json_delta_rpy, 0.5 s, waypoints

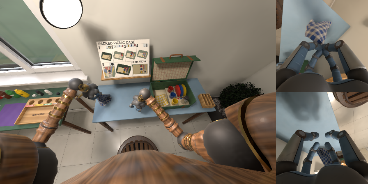R 479 -35 168, 14 24 -96, -25 95 20, 36, tips 0 -28 179, 28 0 179, 0 28 179, -27 0 179. L 601 313 261, 30 -11 -95, 27 96 -3, 1, tips 0 12 173, 11 -1 173, 0 -9 171, -9 2 171. Base. Camera 104 -7 1007, 53 -7 -84, -13 -99 0

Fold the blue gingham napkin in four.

{"right": {"position": {"x": 0.0, "y": 0.0, "z": 0.1}, "thumb": {"thumb_x": 0.0, "thumb_y": -0.1, "thumb_z": 0.0}, "index": {"index_x": 0.1, "index_y": 0.1, "index_z": 0.0}, "middle": {"middle_x": 0.0, "middle_y": 0.1, "middle_z": 0.0}, "ring": {"ring_x": -0.1, "ring_y": 0.0, "ring_z": 0.0}}, "left": {"position": {"x": -38.3, "y": -21.4, "z": 38.3}, "rotation": {"roll": 2.3, "pitch": -3.9, "yaw": -8.5}, "thumb": {"thumb_x": 0.0, "thumb_y": -18.6, "thumb_z": -13.2}, "index": {"index_x": -29.7, "index_y": 0.7, "index_z": -23.2}, "middle": {"middle_x": 0.2, "middle_y": 26.8, "middle_z": -21.2}, "ring": {"ring_x": 26.8, "ring_y": -1.9, "ring_z": -21.1}}, "base": {"forward": -0.1, "left": 0.1, "turn_left": 0.0}}
